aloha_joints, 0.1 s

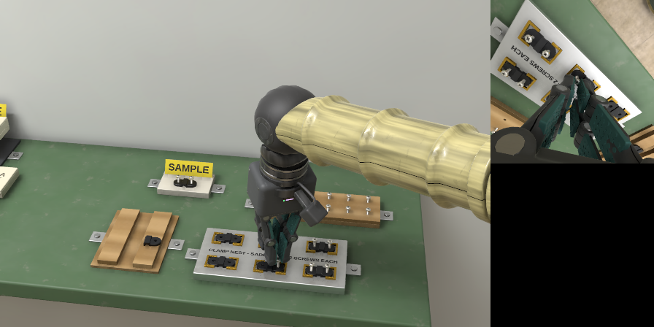R joints 109 32 68 98 -79 -67 20, 795 -49 847, 13 11 -99, -67 74 0, 7. Torso joints 497. Camera -6 -358 1533, 77 34 -54, 41 -91 0
[1.899, 0.558, 1.184, 1.711, -1.379, -1.174, 0.350, 0.06, 0.497]

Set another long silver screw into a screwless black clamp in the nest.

[1.879, 0.566, 1.210, 1.702, -1.344, -1.184, 0.070, 0.10, 0.496]
